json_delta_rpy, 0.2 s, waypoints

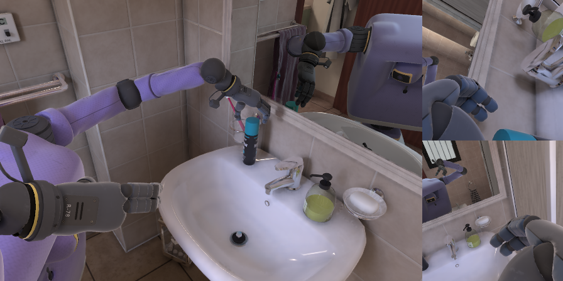R 405 -65 1202, 7 79 -62, 99 -13 -6, 83, tips 17 -11 104, 26 92 107, 7 92 107. L 681 444 1023, 17 30 -94, -97 23 -11, 66, tips 17 1 105, 26 -81 107, 7 -81 107. Camera 524 -414 1531, 3 82 -57, 100 -3 1

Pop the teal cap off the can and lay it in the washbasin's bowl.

{"right": {"position": {"x": 0.1, "y": 0.1, "z": -0.1}, "rotation": {"roll": 0.0, "pitch": -0.1, "yaw": 0.0}}, "left": {"position": {"x": 1.4, "y": 4.6, "z": -12.7}, "grip": 0.70, "thumb": {"thumb_x": 0.0, "thumb_y": -5.3, "thumb_z": 0.9}, "index": {"index_x": 0.0, "index_y": 3.6, "index_z": 0.0}, "middle": {"middle_x": 0.0, "middle_y": 3.6, "middle_z": 0.0}}}
